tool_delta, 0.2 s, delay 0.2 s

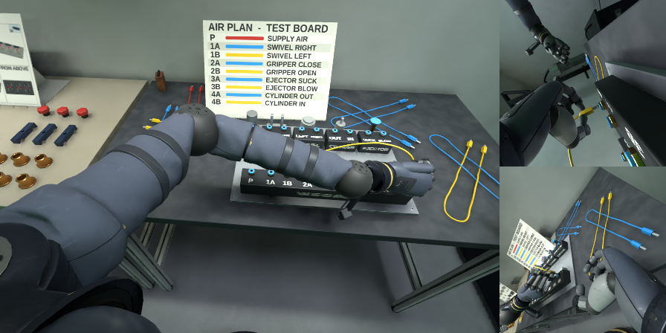R 559 424 241, -95 13 30, 33 39 86, 13, tips 17 27 107, 18 67 107, 6 43 75, -10 40 66, -21 39 59. L 384 442 380, 54 31 78, -82 0 57, 1, tips 16 -34 107, 19 -55 109, 7 -45 63, -10 -43 56, -22 -42 50. Base. Head 26 49. Camera 526, 0 75 66, 100 0 0

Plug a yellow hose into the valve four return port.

R500500500500500500499t500500500m500500500r500500500l501500501 L501503500500501500499t503481488i503519486m500500500r500500500l500500500 B500500500
